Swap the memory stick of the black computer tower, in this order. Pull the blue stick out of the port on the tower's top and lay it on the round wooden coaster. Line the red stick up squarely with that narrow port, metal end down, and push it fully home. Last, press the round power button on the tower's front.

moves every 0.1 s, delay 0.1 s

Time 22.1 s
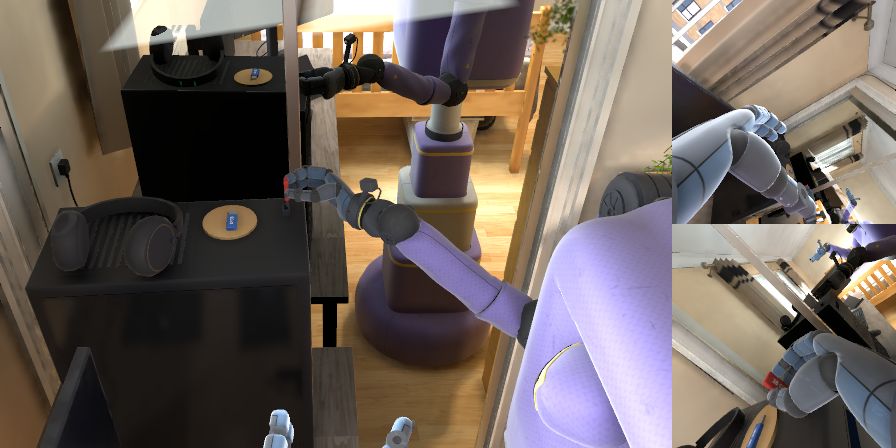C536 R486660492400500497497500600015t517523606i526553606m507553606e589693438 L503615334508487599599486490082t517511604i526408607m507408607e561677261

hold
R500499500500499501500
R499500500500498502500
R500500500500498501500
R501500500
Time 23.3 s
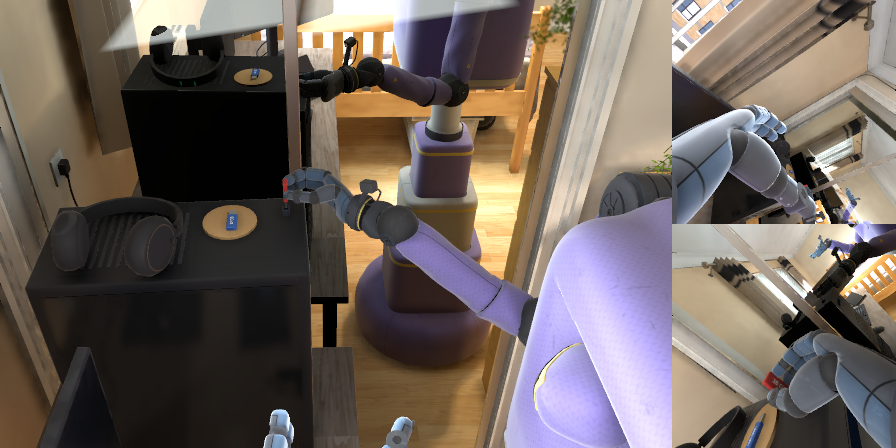C536 R486660493400499493493500600015t517523606i526553606m507553606e590692440 L503615334508487599599486490082t517511604i526408607m507408607e561677261

R501500499
R501501499
R501503500
R502503500
R502503499
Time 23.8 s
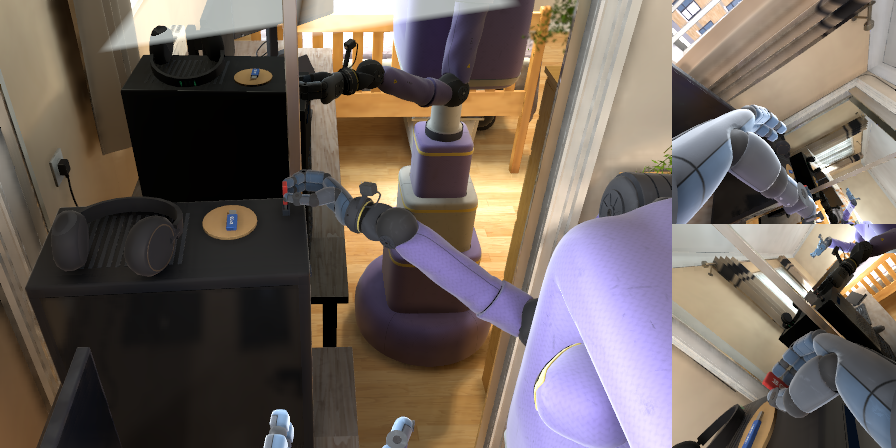C536 R485662493400499493493500600015t517523606i526553606m507553606e590693439 L503615334508487599599486490082t517511604i526408607m507408607e561677261

R501503499
R501503499
R501502499
R502501500
hold
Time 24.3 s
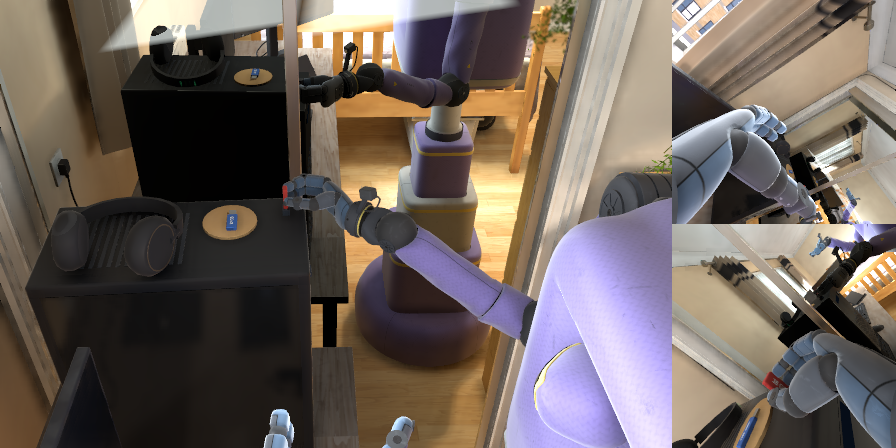C536 R485664493400499493493500600015t517523606i526553606m507553606e591693439 L503615334508487599599486490082t517511604i526408607m507408607e561677261

hold
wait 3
R501499500
hold
hold
hold
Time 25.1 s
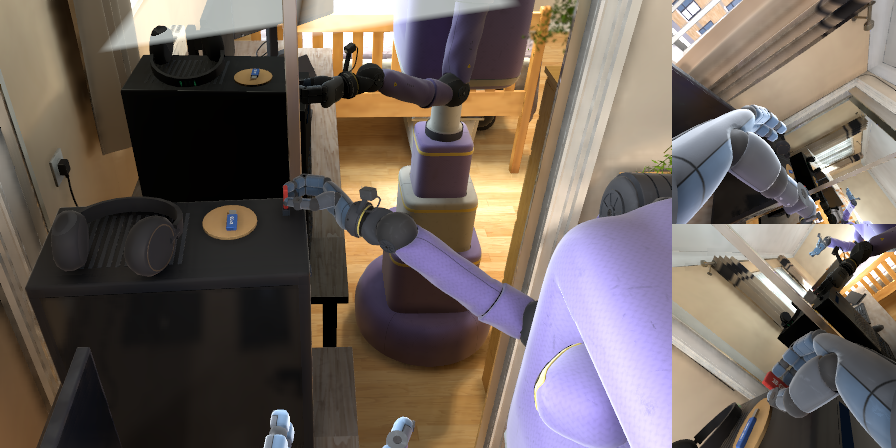C536 R485664493400499493493500600015t517523606i526553606m507553606e591693439 L503615334508487599599486490082t517511604i526408607m507408607e561677261

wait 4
Rt499503500
Rt500501500i500499500m500499500
Rt500499500i500501500m500501500
Rt500497500i500504500m500504500
Rt500495500i500507500m500507500
Rt500483499i500520500m500518500
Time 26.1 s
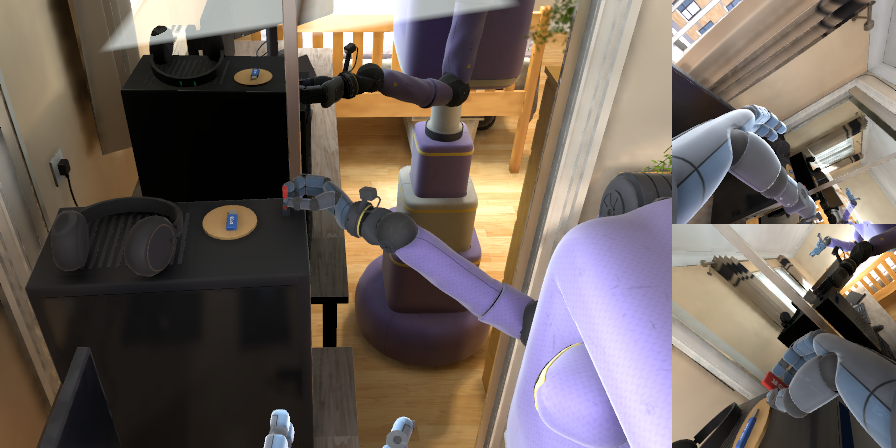C536 R485664493400499493493500600019t517520606i526555606m507555606e591693439 L503615334508487599599486490082t517511604i526408607m507408607e561677261

Rt500482499i500522500m500522500
Rt500486500
Rt500493500
hold
hold
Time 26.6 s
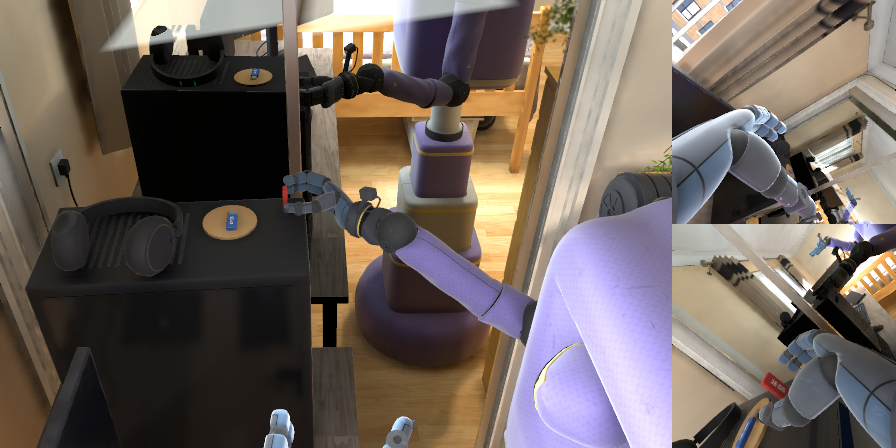C536 R485664493400499493493500600060t517502606i526578606m507578606e591693439 L503615334508487599599486490082t517511604i526408607m507408607e561677261

hold
R503498500
R508498500501500497500
R514497499501500493500
R518497494501499488500
R519497487502499485500
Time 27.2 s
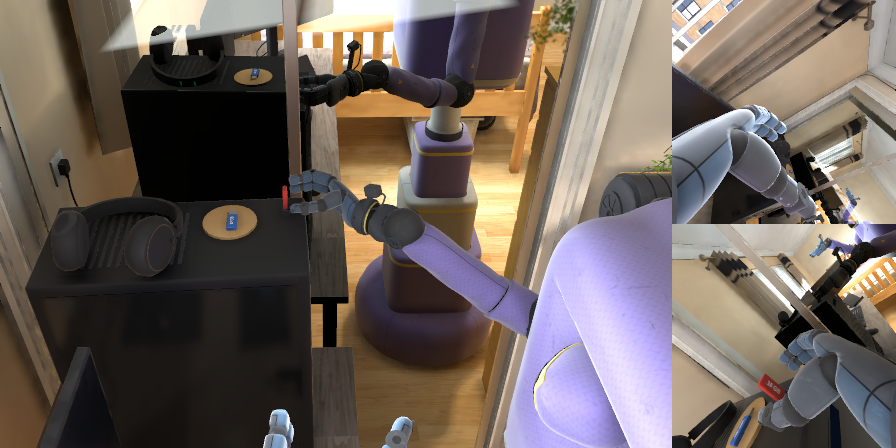C536 R490664492401509493493500600060t517502606i526578606m507578606e596692442 L503615334508487599599486490082t517511604i526408607m507408607e561677261

R517497480502499483500
R516496476502499482500
R515497475502498482500e506495512
R515497475502498482500e502494514
R515497476502499482500e497495512
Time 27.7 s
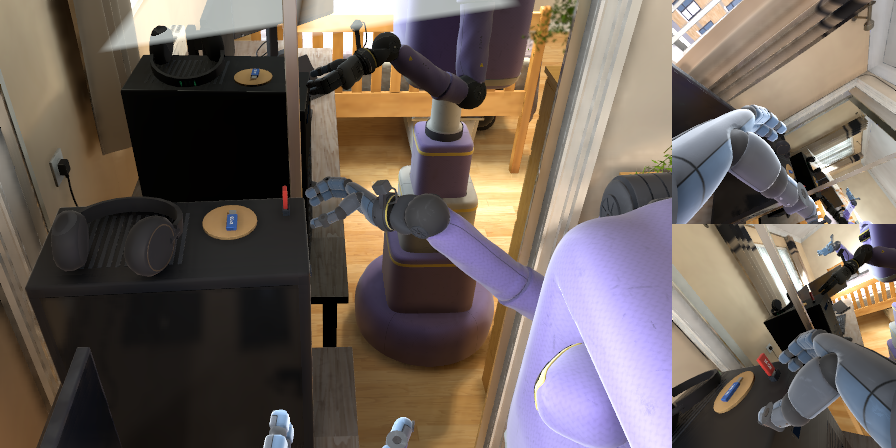C536 R499664478410543492491499600060t517502606i526578606m507578606e600691447 L503615334508487599599486490082t517511604i526408607m507408607e561677261

R515497476502499482500e491495511
R514497475502499482500e487494511
R513500474502498482500
R511511473502498483500
R507523472501499485500
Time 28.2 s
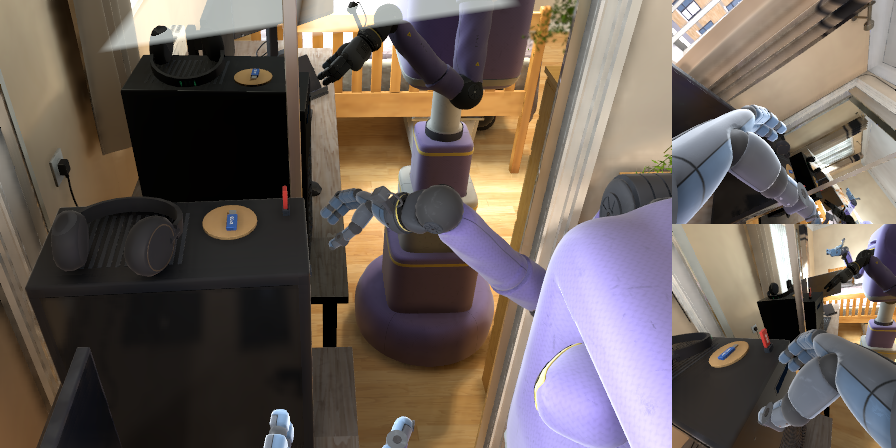C536 R505668465429570493489499599060t517502606i526578606m507578606e595688451 L502615334508487599599486490082t517511604i526408607m507408607e561677261

R502531474501500489500
R499534478501500492500e505505490
R499528484500499495500
R500518490500499497500
R501509495
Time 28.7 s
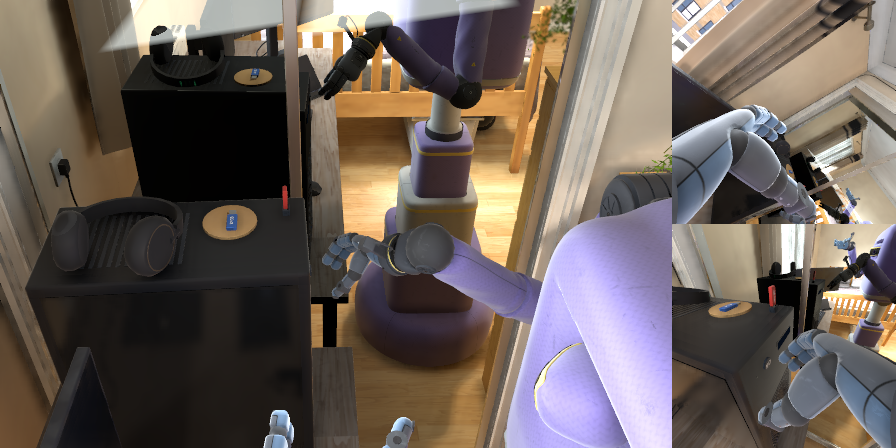C536 R505682456437577493488500599060t517502606i526578606m507578606e597691447 L503615334508487599599486490082t517511604i526408607m507408607e561677261

R501502498500500499500
hold
hold
hold
R499499499
R498499497
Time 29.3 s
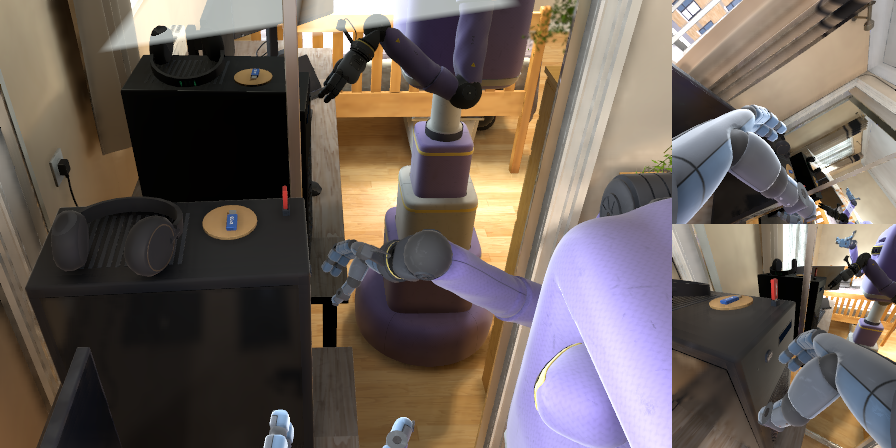C536 R504683456438578493488500599060t517502606i526578606m507578606e597691446 L503615334508487599599486490082t517511604i526408607m507408607e561677261

R497500496
R496500497
R496499498
R496499499
R496499499
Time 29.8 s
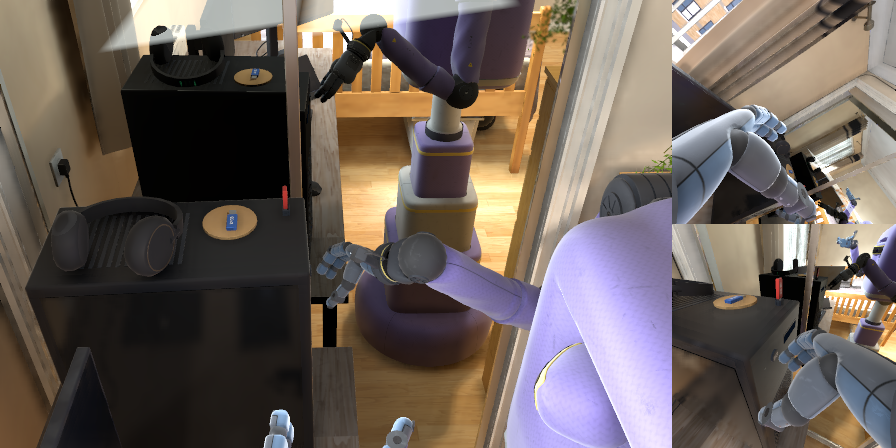C536 R502683455438578493488500599060t517502606i526578606m507578606e594691445 L503615334508487599599486490082t517511604i526408607m507408607e561677261

R496499499
R496498499
R495498499
R495498499
R501499500
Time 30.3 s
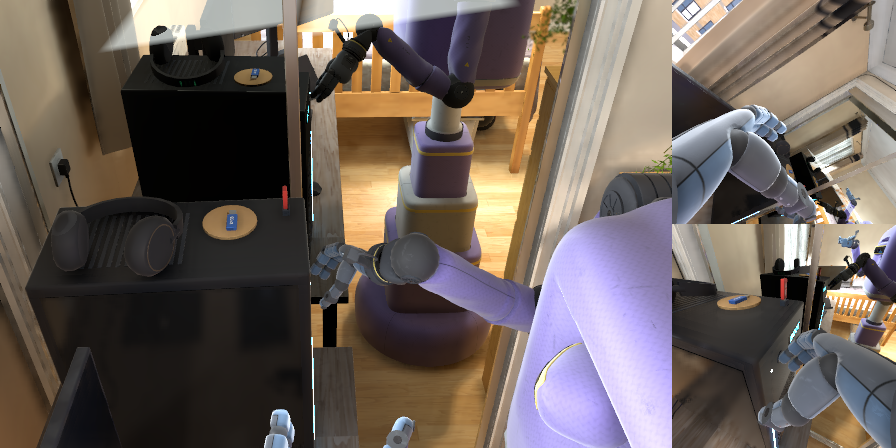C536 R499683455438578493489500599060t517502606i526578606m507578606e592691444 L503615334508487599599486490082t517511604i526408607m507408607e561677261

hold
R501499500
hold
Ri500501501
hold
R502499500
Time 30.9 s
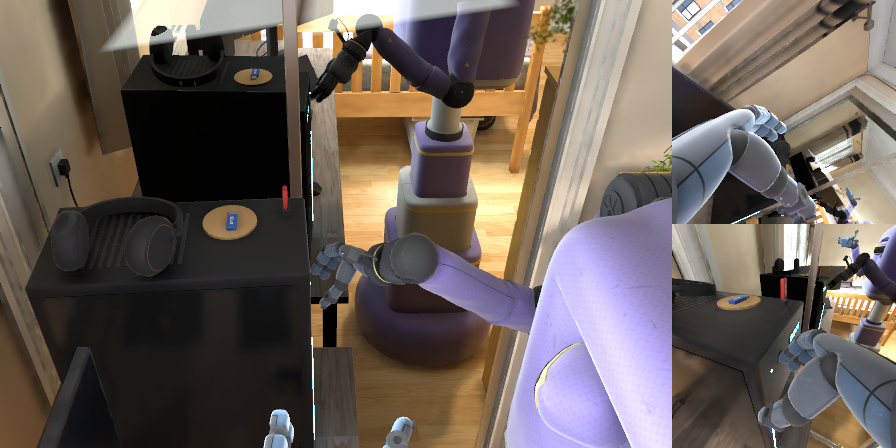C536 R500683455438578493489500599060t517502606i526578606m507578606e592691445 L503615334508487599599486490082t517511604i526408607m507408607e561677261

R508499500
R515499501
R523499502500500497500
R528498502501500493500
R525498501501500492500
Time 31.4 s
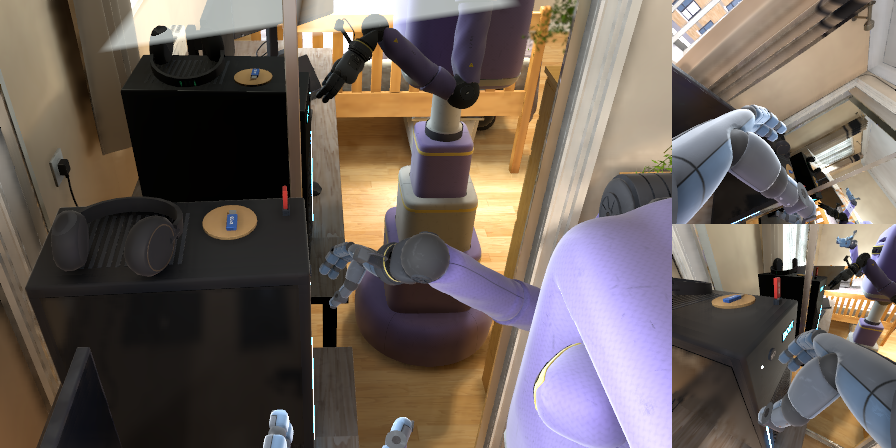C536 R507683455440580493488500599061t517502606i526578607m507578607e598691445 L503615334508487599599486490082t517511604i526408607m507408607e561677261

R519499501500500492500e503497507
R511499501500500495500
hold
hold
hold
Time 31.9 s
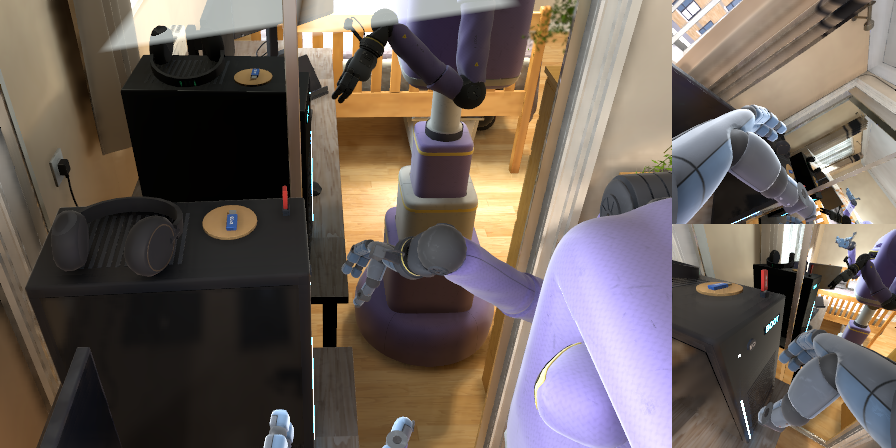C536 R513683456447585493488501599061t517502606i526578607m507578607e599690447 L502615334508487599599486490082t517511604i526408607m507408607e561677261

hold
hold
hold
hold
hold
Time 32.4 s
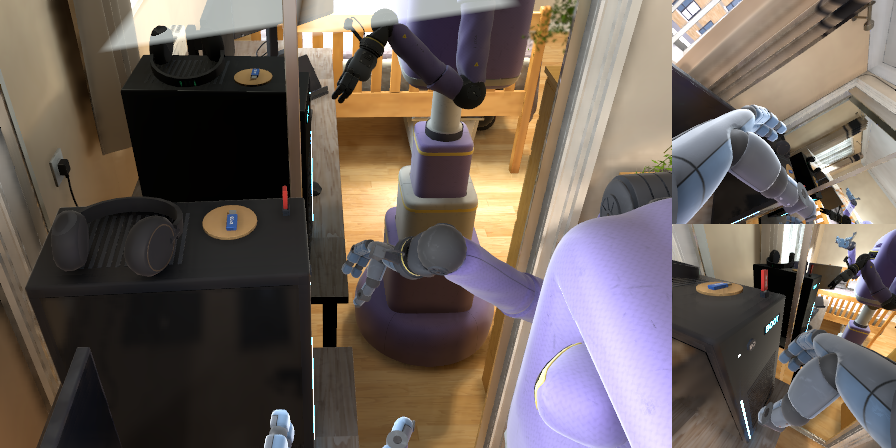C536 R513683456447585493488501599061t517502606i526578607m507578607e599690447 L503615334508487599599486490082t517511604i526408607m507408607e561677261

hold
hold
hold
hold
hold
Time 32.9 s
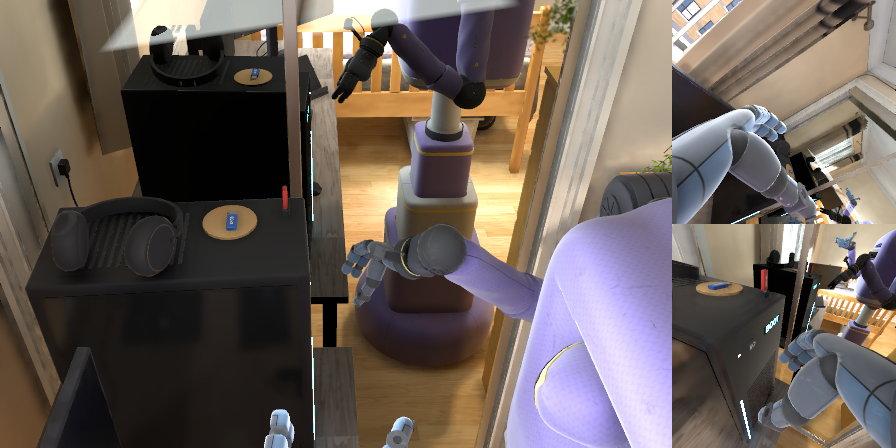C536 R513683456447585493488501599061t517502606i526578607m507578607e599690447 L503615334508487599599486490082t517511604i526408607m507408607e561677261

done
